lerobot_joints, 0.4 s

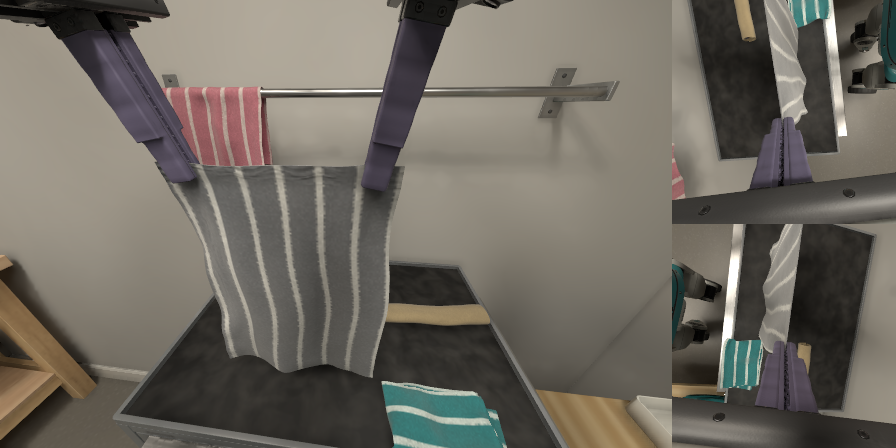R joints 135 8 -79 73 125 -102 -22, 371 41 1343, 16 20 -97, 97 14 19, 2. L joints 145 51 -88 96 130 -114 -24, 341 238 1343, 20 -15 -97, -97 -15 -18, 2. Torso joints 402. Base. Head 15 28. Camera 158 24 1400, 85 23 -47, 26 -97 0
{"right_j1.pos": 135.5, "right_j2.pos": 8.5, "right_j3.pos": -79.1, "right_j4.pos": 72.6, "right_j5.pos": 125.4, "right_j6.pos": -102.4, "right_j7.pos": -22.5, "right_grip.pos": 2, "left_j1.pos": 145.4, "left_j2.pos": 51.5, "left_j3.pos": -88.1, "left_j4.pos": 95.6, "left_j5.pos": 130.0, "left_j6.pos": -114.1, "left_j7.pos": -24.4, "left_grip.pos": 2, "t1.pos": 402.5, "forward.pos": 0.0, "left.pos": 0.0, "turn_left.pos": 0.0, "pan.pos": 15.1, "tilt.pos": 27.9}

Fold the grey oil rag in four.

{"right_j1.pos": 132.9, "right_j2.pos": 10.7, "right_j3.pos": -82.6, "right_j4.pos": 80.0, "right_j5.pos": 120.7, "right_j6.pos": -95.1, "right_j7.pos": -22.1, "right_grip.pos": 2, "left_j1.pos": 141.8, "left_j2.pos": 55.3, "left_j3.pos": -89.2, "left_j4.pos": 103.1, "left_j5.pos": 123.7, "left_j6.pos": -107.8, "left_j7.pos": -25.8, "left_grip.pos": 2, "t1.pos": 402.4, "forward.pos": -0.1, "left.pos": 0.0, "turn_left.pos": 0.0, "pan.pos": 15.0, "tilt.pos": 28.0}
